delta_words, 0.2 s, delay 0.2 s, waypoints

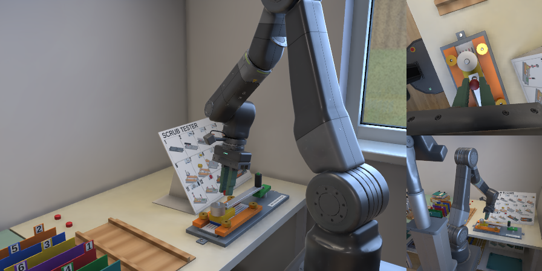R 61 396 962, -16 98 -13, -61 0 79, 17. Base. Camera 508, 0 24 97, 100 1 0

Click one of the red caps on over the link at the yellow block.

R down 16 tipaway 0 close 17 B500500500
